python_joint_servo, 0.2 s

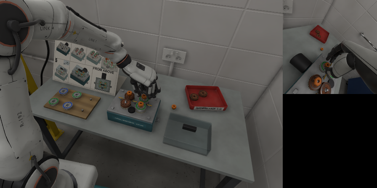R joints 10 9 116 -68 65 88, 533 -226 134, -1 -6 -100, 6 -100 6, 29, tips 21 41 177, 34 91 179, 9 92 178, -14 58 93, -31 56 84. Torso joints 483. Base. Camera -69 -294 699, 72 10 -68, 18 -98 4
arm.servo_j([0.177, 0.165, 2.033, -1.182, 1.140, 1.540])
arm.gripper.move(0.029)
arm.move_thumb(0.021, 0.041, 0.177)
arm.move_index(0.034, 0.091, 0.179)
arm.move_middle(0.009, 0.092, 0.178)
arm.move_ring(-0.014, 0.058, 0.093)
arm.move_little(-0.031, 0.056, 0.084)
torso.move(0.483)
base.move(0.000, 0.000, 0.000)

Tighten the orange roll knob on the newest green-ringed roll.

arm.servo_j([0.252, 0.038, 2.187, -1.153, 0.763, 1.378])
arm.move_thumb(0.022, 0.041, 0.177)
arm.move_index(0.034, 0.091, 0.178)
arm.move_ring(-0.014, 0.057, 0.094)
arm.move_little(-0.030, 0.055, 0.085)
